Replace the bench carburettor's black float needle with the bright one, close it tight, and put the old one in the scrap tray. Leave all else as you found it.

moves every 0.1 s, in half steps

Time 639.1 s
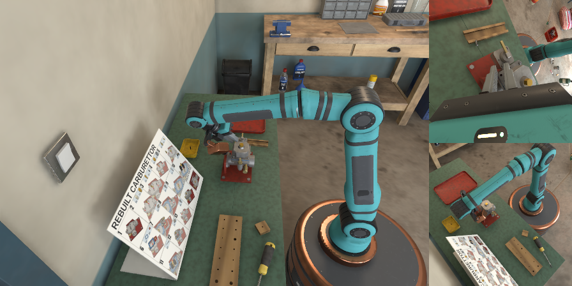C542 R517694468563575520576447463015

hold
hold
hold
hold
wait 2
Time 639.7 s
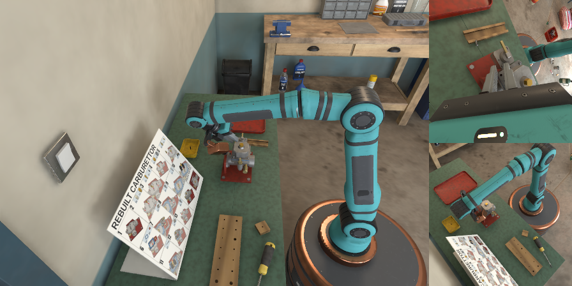C542 R517694468563575520576447463015

hold
hold
hold
hold
hold
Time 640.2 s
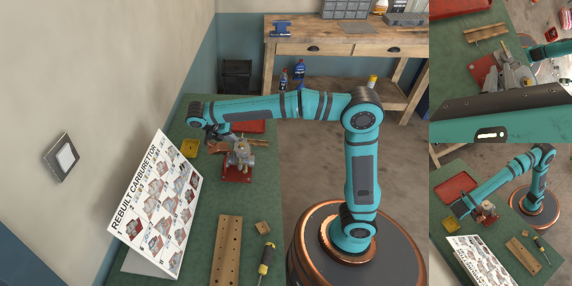C542 R517694468563575520576447463015

hold
hold
hold
hold
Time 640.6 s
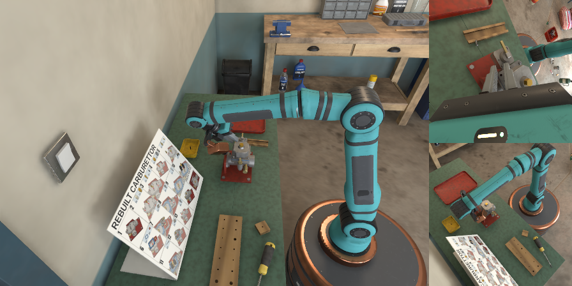C542 R517694468563575520576447463015

hold
hold
hold
hold
hold
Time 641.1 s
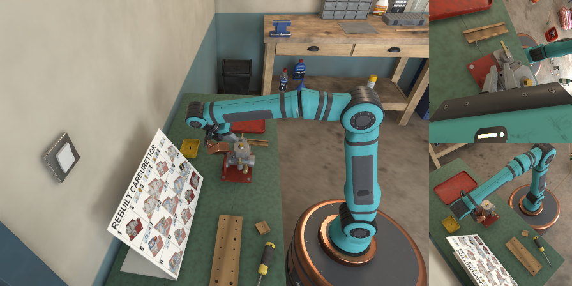C542 R517694468563575520576447463015

hold
hold
hold
hold
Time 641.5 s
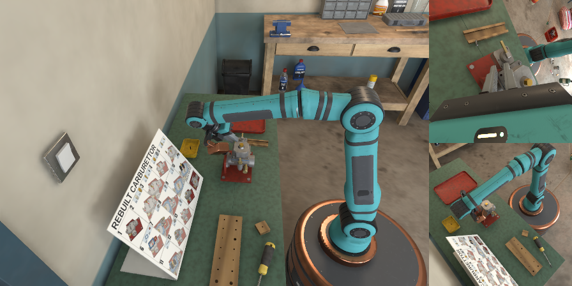C542 R517694468563575520576447463015

hold
hold
hold
hold
hold
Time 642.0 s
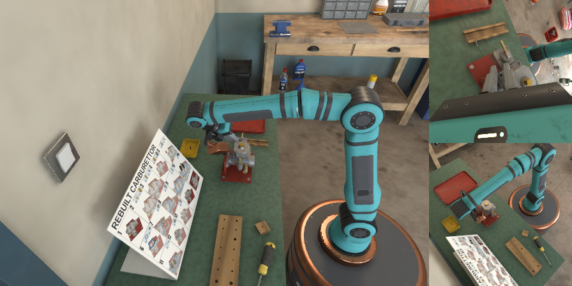C542 R517694468563575520576447463015

hold
hold
hold
hold
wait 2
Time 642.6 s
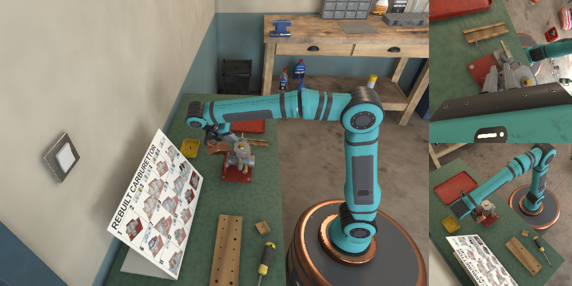C542 R517694468563575520576447463015

hold
hold
hold
hold
hold
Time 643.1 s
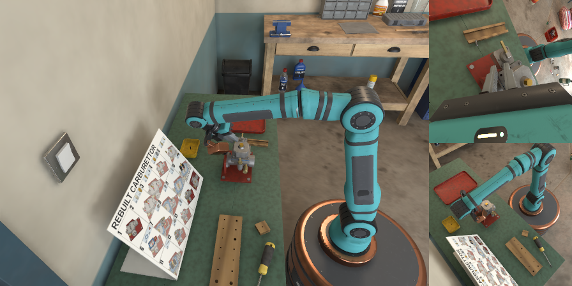C542 R517694468563575520576447463015

hold
hold
hold
hold
hold
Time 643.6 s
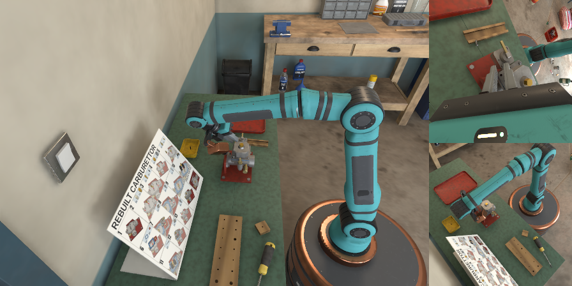C542 R517694468563575520576447463015

hold
hold
hold
hold
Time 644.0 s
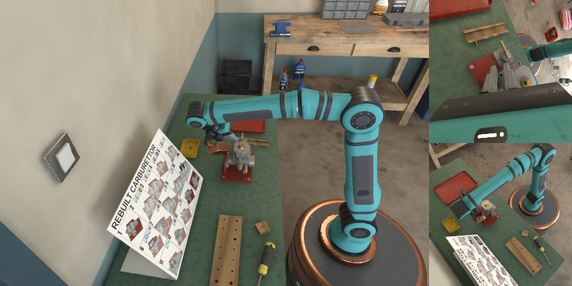C542 R517694468563575520576447463015

hold
hold
hold
hold
hold
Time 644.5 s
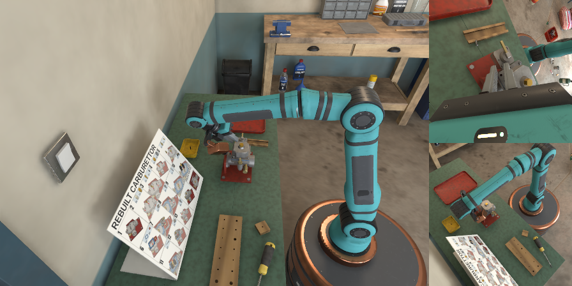C542 R517694468563575520576447463015

hold
hold
hold
hold
hold
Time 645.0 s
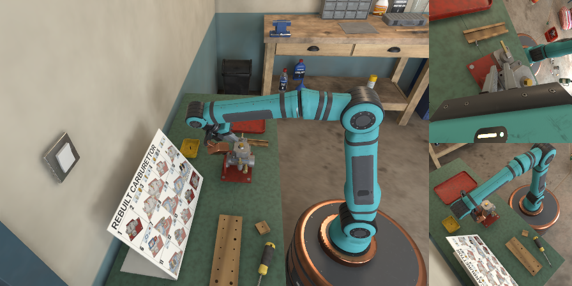C542 R517694468563575520576447463015

hold
hold
hold
hold
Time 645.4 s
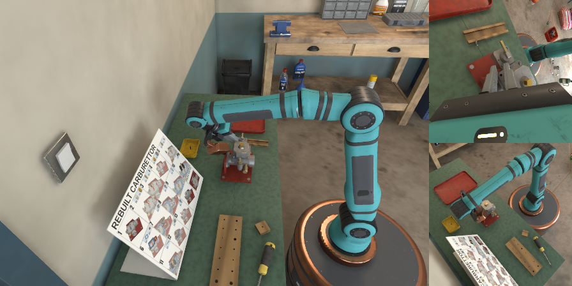C542 R517694468563575520576447463015

hold
hold
hold
hold
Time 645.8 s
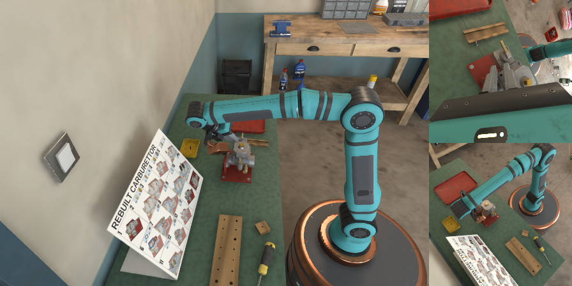C542 R517694468563575520576447463015

hold
hold
hold
hold
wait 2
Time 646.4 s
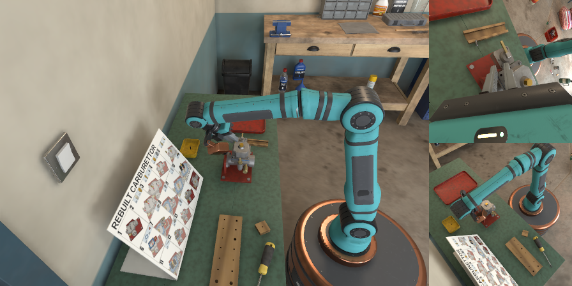C542 R517694468563575520576447463015

hold
hold
hold
hold
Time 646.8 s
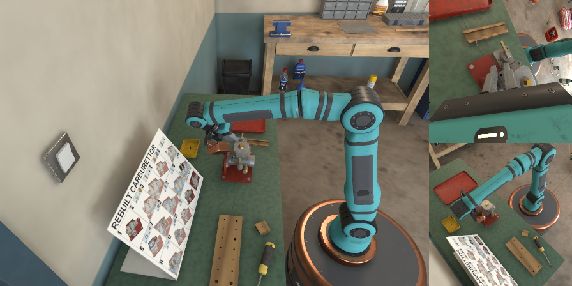C542 R517694468563575520576447463015

hold
hold
hold
hold
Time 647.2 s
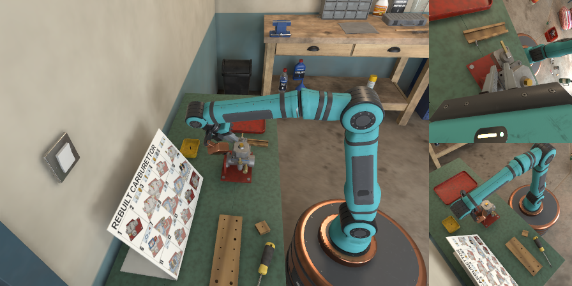C542 R517694468563575520576447463015

hold
hold
hold
hold
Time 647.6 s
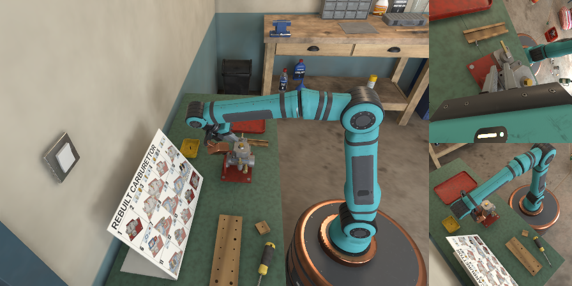C542 R517694468563575520576447463015

hold
hold
hold
hold
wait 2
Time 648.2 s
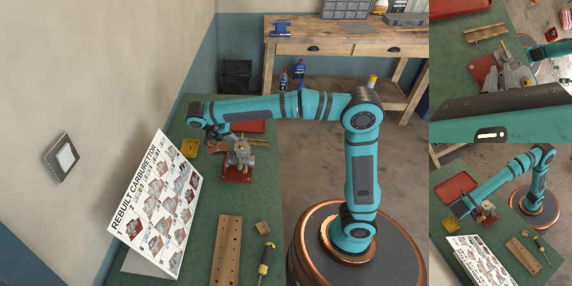C542 R517694468563575520576447463015

hold
hold
hold
hold
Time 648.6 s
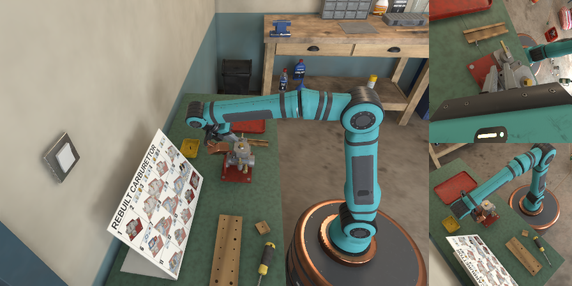C542 R517694468563575520576447463015

hold
hold
hold
hold
hold
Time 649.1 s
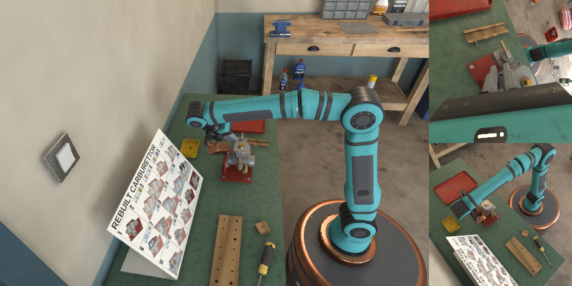C542 R517694468563575520576447463015

hold
hold
hold
hold
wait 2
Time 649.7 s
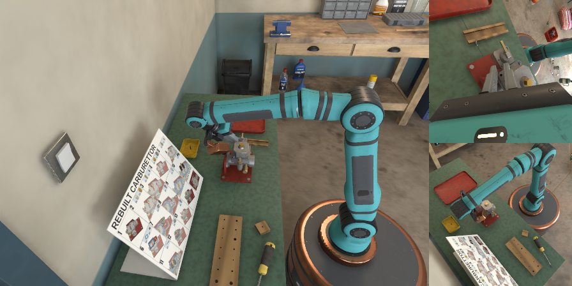C542 R517694468563575520576447463015

hold
hold
hold
hold
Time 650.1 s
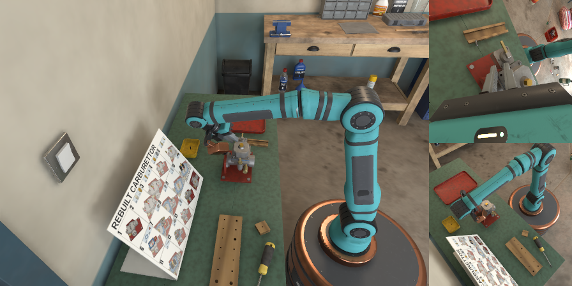C542 R517694468563575520576447463015

hold
hold
hold
hold
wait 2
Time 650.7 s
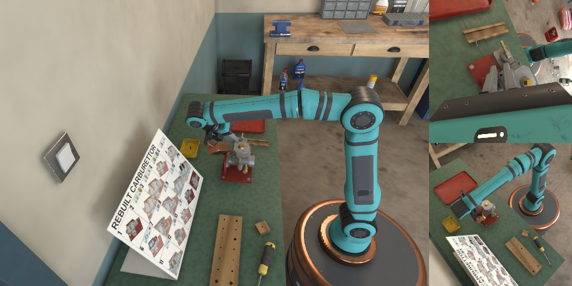C542 R517694468563575520576447463015

hold
hold
hold
hold
hold
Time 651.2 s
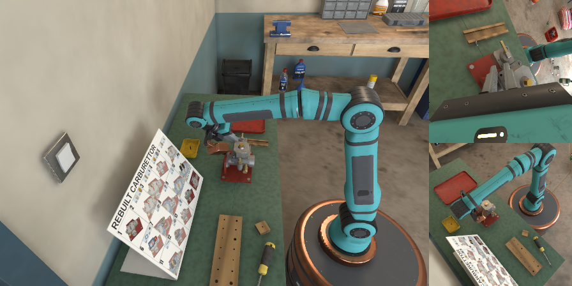C542 R517694468563575520576447463015

hold
hold
hold
hold
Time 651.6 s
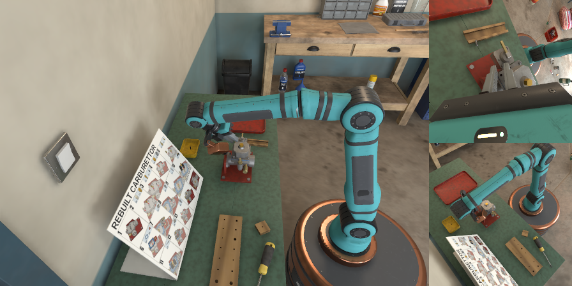C542 R517694468563575520576447463015

hold
hold
hold
R498488498
R490480499
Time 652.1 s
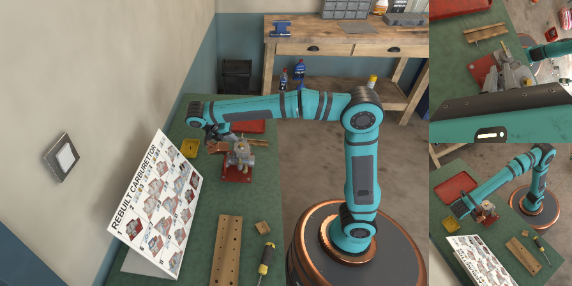C542 R516693468563575520576447463015

R484470500
R482468498500502502503
R487474489503508508500
R493482477504514516500
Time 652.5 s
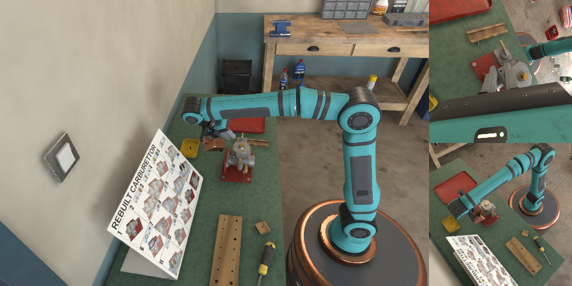C542 R513689467561577519576449461018

R500488464507522525500
R501488456507528531500
R503488449510532537500
R500490448510534539500
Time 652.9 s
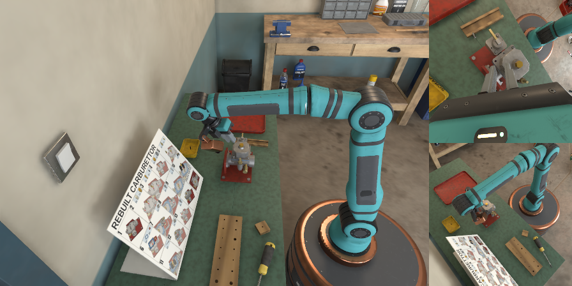C542 R513687459549586514577466446018

R500494446510534539500
R500496446510534539500
R500498448510532539500
R501500452508530537500
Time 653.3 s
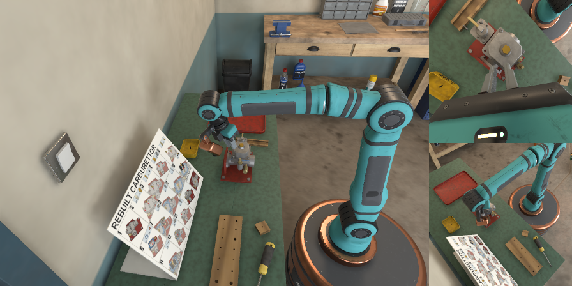C542 R513687451533594512571484431018

R502502460507526531500
R501502470505522524500
R502502480504514516500
R502500486501508512500
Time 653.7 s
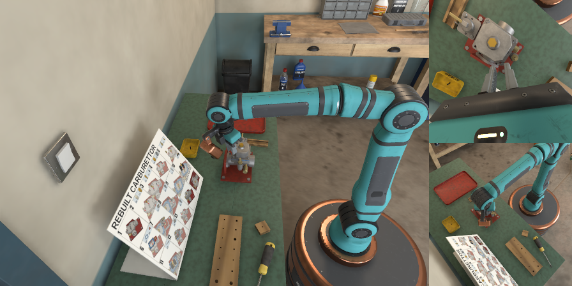C542 R512688445519597512562498421018

hold
hold
R502496500500500500500
hold
hold
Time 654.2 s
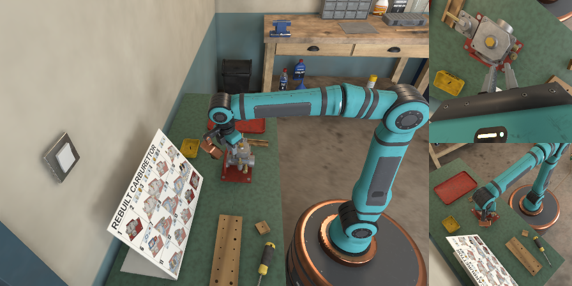C542 R512688444517598512561500420018

hold
hold
hold
hold
hold
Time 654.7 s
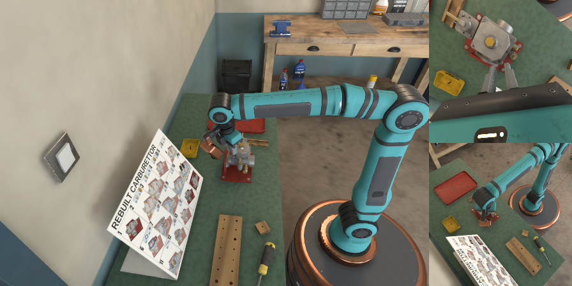C542 R513688444517598512561500420018

hold
hold
hold
hold
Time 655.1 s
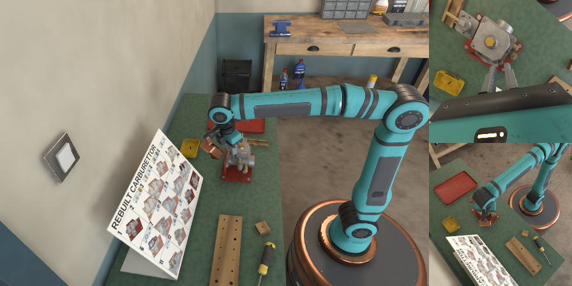C542 R513688444517598512561499420018

hold
hold
hold
hold
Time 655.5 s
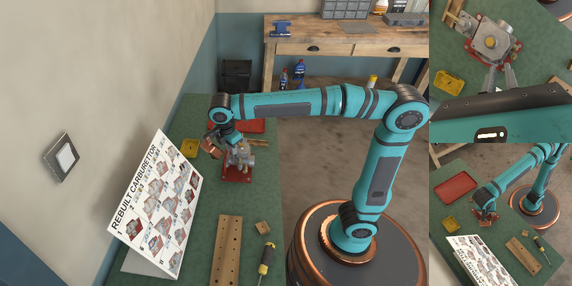C542 R513688444517598512561499420018

hold
hold
hold
hold
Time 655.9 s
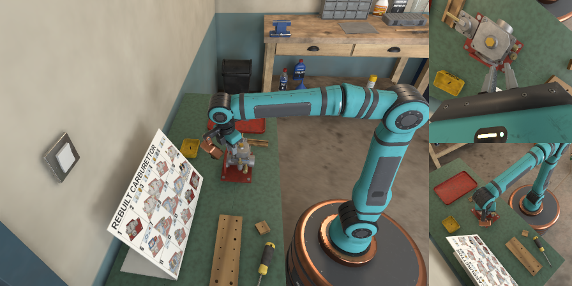C542 R513688444517598512561499420018

hold
hold
hold
hold
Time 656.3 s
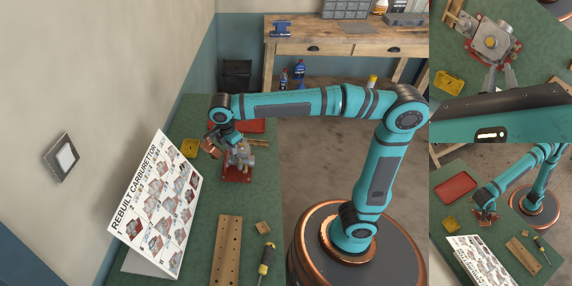C542 R513688444517598512561499420018

hold
hold
hold
hold
hold
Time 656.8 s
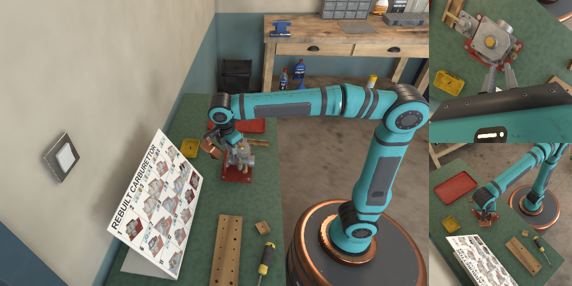C542 R513688444517598512561499420018

hold
hold
hold
hold
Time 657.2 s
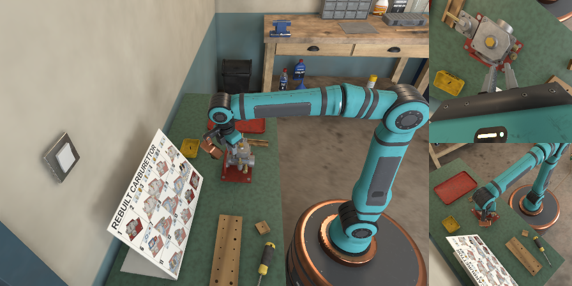C542 R513688444517598512561499420018

hold
hold
hold
hold
hold
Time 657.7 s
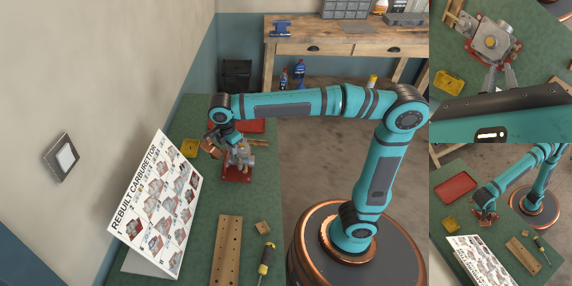C542 R513688444517598512561499420018

hold
hold
hold
hold
